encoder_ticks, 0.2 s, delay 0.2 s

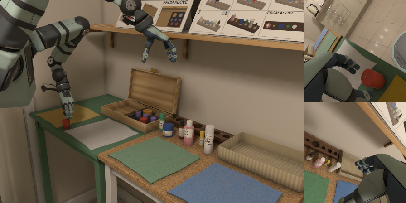R joints 152 13 42 95 46 -21 -10, 555 -108 1177, 0 0 -100, 100 0 0, 81, tips 13 -10 103, 18 89 104, 3 90 105, -11 90 102. L joints 111 27 -50 136 -68 -6 -132, 224 290 852, 1 0 -100, -33 95 0, 48, tips 13 -9 105, 20 -69 105, 5 -70 106, -8 -34 55. Torso joints 756. Base. Camera 280 -1015 1339, 26 91 -32, 96 -27 1
3773,2196,2525,3129,2575,1815,1931,81,13,-10,103,18,89,104,3,90,105,-11,90,102,3309,2354,1484,3600,1270,1979,546,48,13,-9,105,20,-69,105,5,-70,106,-8,-34,55,756,0,0,2048

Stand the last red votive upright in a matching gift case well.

3773,2197,2525,3130,2575,1815,1931,81,13,-10,103,18,89,104,3,90,105,-11,90,102,3244,2382,1560,3570,1286,2035,537,36,13,-16,105,20,-63,105,5,-63,105,-8,-33,55,756,0,0,2048
